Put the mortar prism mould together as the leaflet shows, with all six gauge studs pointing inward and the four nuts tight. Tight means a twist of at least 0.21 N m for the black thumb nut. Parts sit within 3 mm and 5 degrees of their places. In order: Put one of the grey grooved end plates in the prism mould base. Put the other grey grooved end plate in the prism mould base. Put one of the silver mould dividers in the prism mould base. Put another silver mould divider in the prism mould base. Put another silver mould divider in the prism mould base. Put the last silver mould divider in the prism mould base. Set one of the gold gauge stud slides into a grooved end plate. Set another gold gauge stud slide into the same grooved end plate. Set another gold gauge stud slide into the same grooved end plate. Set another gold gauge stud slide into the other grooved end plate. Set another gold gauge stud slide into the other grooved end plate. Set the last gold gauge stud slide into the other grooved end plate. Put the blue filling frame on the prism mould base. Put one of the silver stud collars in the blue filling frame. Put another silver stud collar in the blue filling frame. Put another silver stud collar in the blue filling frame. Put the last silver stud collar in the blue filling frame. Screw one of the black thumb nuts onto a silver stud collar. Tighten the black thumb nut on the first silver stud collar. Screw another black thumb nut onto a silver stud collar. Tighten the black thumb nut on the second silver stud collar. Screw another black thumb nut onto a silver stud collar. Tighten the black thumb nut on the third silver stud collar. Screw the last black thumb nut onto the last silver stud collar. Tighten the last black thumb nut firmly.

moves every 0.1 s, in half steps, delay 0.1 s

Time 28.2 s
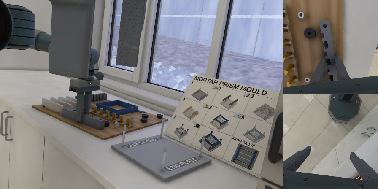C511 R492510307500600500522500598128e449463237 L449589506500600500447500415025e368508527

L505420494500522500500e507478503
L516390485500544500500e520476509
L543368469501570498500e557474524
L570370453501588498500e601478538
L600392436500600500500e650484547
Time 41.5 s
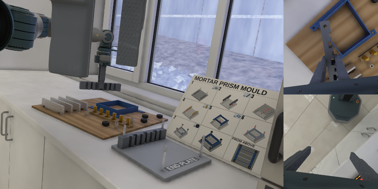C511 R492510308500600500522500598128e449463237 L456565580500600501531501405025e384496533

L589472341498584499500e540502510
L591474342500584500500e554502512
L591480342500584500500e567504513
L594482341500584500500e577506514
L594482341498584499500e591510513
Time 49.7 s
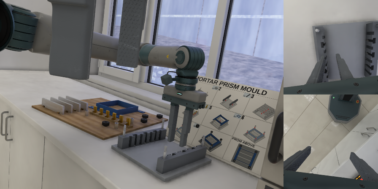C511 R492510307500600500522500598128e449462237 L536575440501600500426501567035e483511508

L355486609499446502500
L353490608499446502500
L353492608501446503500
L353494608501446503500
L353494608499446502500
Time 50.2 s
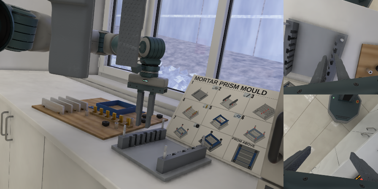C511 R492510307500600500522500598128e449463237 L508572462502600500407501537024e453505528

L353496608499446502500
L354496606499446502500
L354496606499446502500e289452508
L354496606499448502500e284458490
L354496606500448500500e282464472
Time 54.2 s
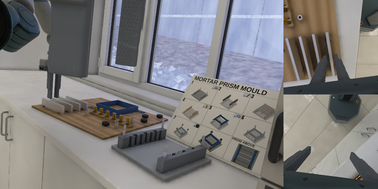C511 R492510307500600500522500598128e449463237 L406577539500600500438500421024e373438506

L496498498
hold
hold
hold
L500500500
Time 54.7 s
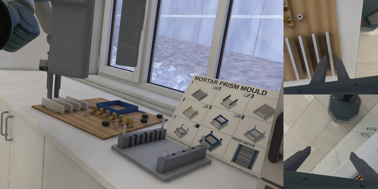C511 R492510307500600500522500598128e449463237 L406577539500600501438500421024e374437506

hold
hold
hold
hold
L496512498
L498526499498500499500
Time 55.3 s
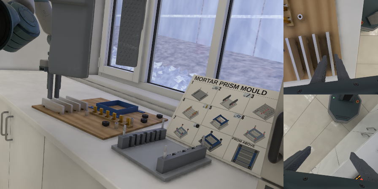C511 R492510307500600500522500598128e449463237 L406577539500600501438500421024e374438507

L498544499
L500552500
L498548499
L498534499
L496518498
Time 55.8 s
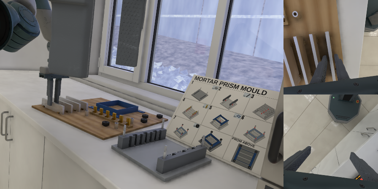C511 R492510308500600500522500598128e449463237 L407586539500600500438500421024e377443512

hold
hold
L496500498501500498476
hold
hold
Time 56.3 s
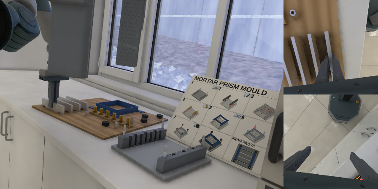C511 R492510307500600500522500598128e449463237 L406587539500600500438500421010e379444513

L498500499500500500500
hold
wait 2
L498482499
L500460500
L511430501
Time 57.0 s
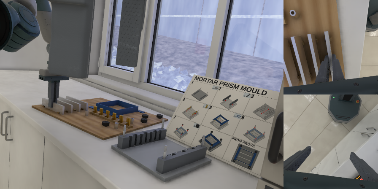C511 R492510307500600500522500598128e449463237 L407587539500600500438500421010e379444513

L529406494500502500500
L563402468500504500500
L598416440
L623440416501506498500
L632460400
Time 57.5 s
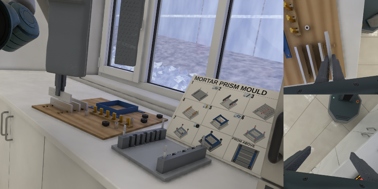C511 R492510307500600500522500598128e449463237 L417571534500600500437500422010e379434505

L634474392499506497500
L632480387498506499500
L630484382498506499500
L629486379498506499500
L630490377499506497500
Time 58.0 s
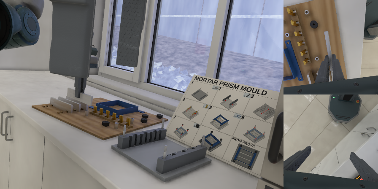C511 R492510307500600500522500598128e449463237 L444566513500600501434500425010e406423501

L630492377499506497500e633490469
L628494376499506497500e602512490
L626494375e569536523
L623494376497506497500e552560549
L625492377e553582566
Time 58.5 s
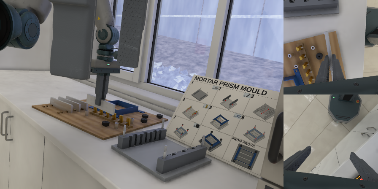C511 R492510307500600500522500598128e449462237 L470566489499600501431500427010e432421496

L627492378497506497500e580578546
L627494374e605574525
L626496371499506497500e626562494
L621498367e633552469
L617500367497506497500e633552456
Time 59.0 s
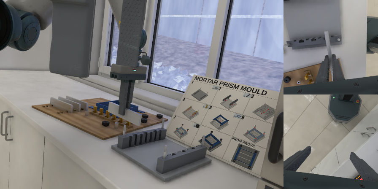C511 R492510307500600500522500598128e449462237 L495566465499600501428500430010e450434503

L608502367e627550449
L585512378497504497500e615552452
L559522397e596554459
L532532431497502497500e568556481
L514532465e543546493
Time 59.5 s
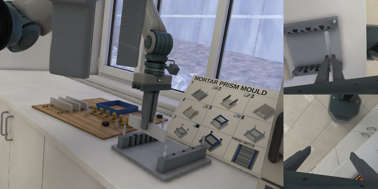C511 R492510307500600500522500598128e449462237 L514569441500600501427500432010e474443493

L503522488e522530501
Le513518501
L498500499
hold
hold
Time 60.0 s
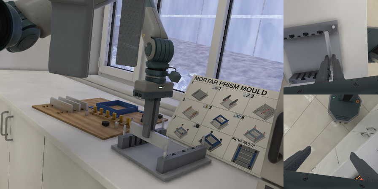C511 R492510307500600500522500598128e449462237 L515573439501600500426500432010e479449493

hold
hold
L498498499
L498502499
L499506497
L499508497
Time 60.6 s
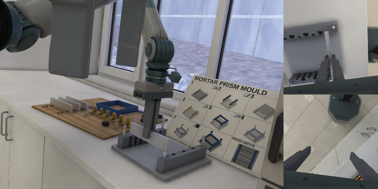C511 R492510307500600500522500598128e449462237 L515574439501600500426500432010e480449492

L496508498
L496506498
L496506498
L496506498
hold
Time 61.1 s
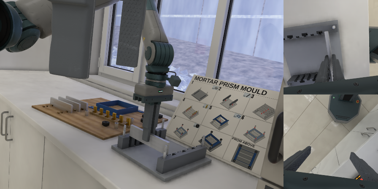C511 R492510307500600500522500598128e449462237 L515576438501600500426500432010e481451492

hold
hold
hold
L498506499
L498518499
L498534499
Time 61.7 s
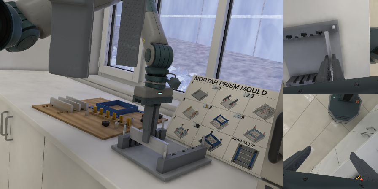C511 R492510307500600500522500598128e449462237 L515578438501600500426500432010e482451491

L498542499
L498538499
L498528499
hold
hold
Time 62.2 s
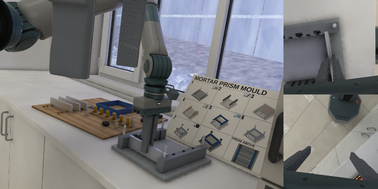C511 R492510307500600500522500598128e449462237 L515586438501600500426500432010e486455489

hold
hold
L496500498500500500510
L496500498500500500509
L496500500
hold
